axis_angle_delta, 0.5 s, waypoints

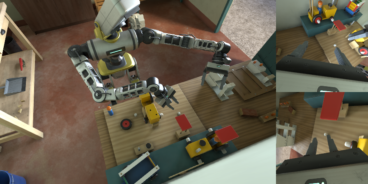R 497 213 148, 35 52 -78, 42 -83 -37, 33. L 493 436 218, 62 -48 -62, -61 -79 0, 90. Base. Camera 809 -86 918, -52 15 -84, 34 94 -5

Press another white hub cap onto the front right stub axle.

right position: 0.7 3.4 -7.0; rotation: -0.51 -0.58 0.63 28.6
base: 0.0 0.0 0.0
